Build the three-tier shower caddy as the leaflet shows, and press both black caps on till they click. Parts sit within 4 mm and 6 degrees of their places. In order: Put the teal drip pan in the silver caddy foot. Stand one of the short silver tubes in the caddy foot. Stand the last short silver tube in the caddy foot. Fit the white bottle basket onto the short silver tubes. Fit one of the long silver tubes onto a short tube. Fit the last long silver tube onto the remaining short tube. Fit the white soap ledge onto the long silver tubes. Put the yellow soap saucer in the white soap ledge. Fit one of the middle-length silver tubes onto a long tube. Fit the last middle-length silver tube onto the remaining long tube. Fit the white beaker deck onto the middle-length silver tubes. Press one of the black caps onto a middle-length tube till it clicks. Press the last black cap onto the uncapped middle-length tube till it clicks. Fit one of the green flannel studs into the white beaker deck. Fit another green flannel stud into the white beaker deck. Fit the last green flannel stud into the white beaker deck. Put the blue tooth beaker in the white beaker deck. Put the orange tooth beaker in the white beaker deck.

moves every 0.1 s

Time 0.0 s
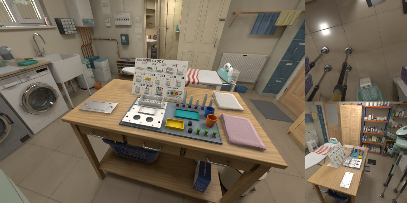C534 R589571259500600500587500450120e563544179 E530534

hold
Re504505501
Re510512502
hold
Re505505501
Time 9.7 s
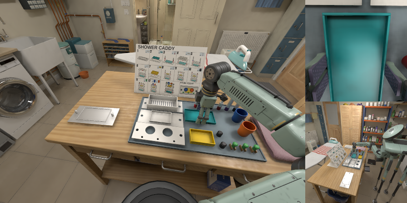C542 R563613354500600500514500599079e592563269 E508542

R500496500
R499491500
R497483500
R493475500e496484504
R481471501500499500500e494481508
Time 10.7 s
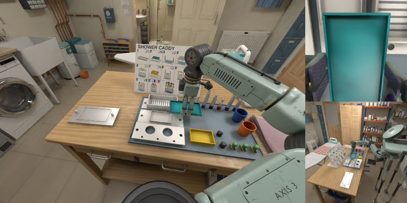C542 R539598355500600500513500599079e586552279 E508542

R448502502e487496528
R447502502500499500500e484494530
R448502501e482492529
R447503501500499501500e480494530
R447502502e478495531
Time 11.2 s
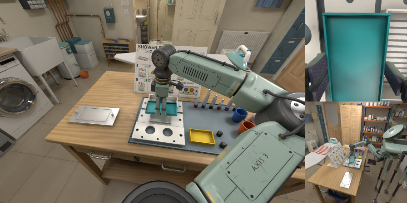C542 R510599355501600500512500599079e577548296 E508542

R448502502e475494531
R449502501e472494530
R448502501e470495530
R446502501e466496531
R448502502500499500500e464496529
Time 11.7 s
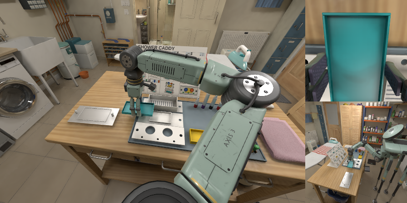C542 R482601356501600499512501599079e560545313 E508542

R447502502e463500528
R447502501501499501500e462512530
R448502501e461514528
R447502502e457506523
R447503502e454501519
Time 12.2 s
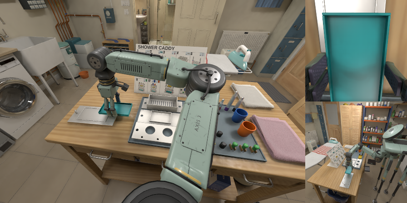C542 R453602357500600500511500599079e538548328 E508542

R448503501e454501516
R453504501e458502512
R458506501e461502509
R466509501500499500500
R475509501
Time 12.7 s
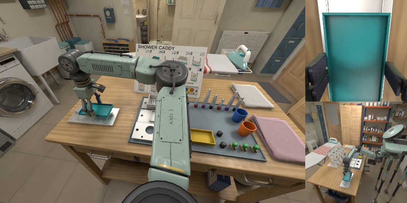C542 R428605357501600499510500599079e515549334 E508542

R487508501
R495506501
R499504501
R499503500
hold
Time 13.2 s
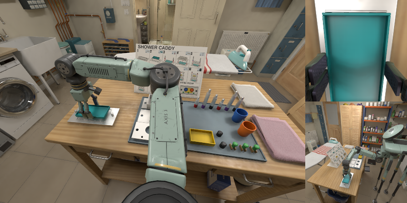C542 R424608358500600500510500599079e512551335 E508542

hold
hold
R501502500
R501505500
R500507500
R500507500
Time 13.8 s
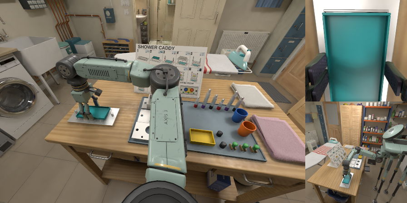C542 R425610358500600500510500600079e512552336 E508542

R500505499
R500504500
R500503500
hold
hold
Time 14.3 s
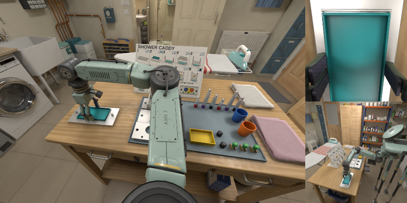C542 R425612357500600500510500600079e512553336 E508542

hold
R500500500500500500511
hold
hold
hold
hold
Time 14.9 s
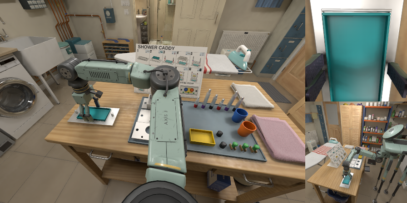C542 R425612357500600500510500600090e512553336 E508542

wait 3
R500496500
R502491500
R510487501e509489496
R521485503
R534485504
